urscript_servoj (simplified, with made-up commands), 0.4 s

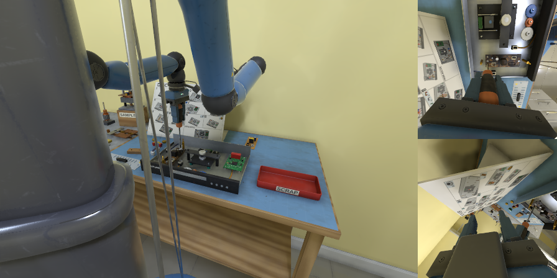R joints 45 13 95 54 -99 50, 517 -402 242, 59 54 -60, -75 8 -66, 50. L joints -50 35 62 0 -98 93, 440 -214 166, 0 0 -100, -68 73 0, 30. Torso joints 793. Base. Camera -338 -132 436, 87 -24 -43, -26 -96 1
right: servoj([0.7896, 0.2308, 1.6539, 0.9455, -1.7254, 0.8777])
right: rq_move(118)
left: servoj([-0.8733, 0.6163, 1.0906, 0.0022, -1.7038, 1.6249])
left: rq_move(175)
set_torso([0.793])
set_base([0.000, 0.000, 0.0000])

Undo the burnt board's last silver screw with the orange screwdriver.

left: servoj([-0.8743, 0.6241, 1.0769, 0.0024, -1.7013, 0.7314])
left: rq_move(255)
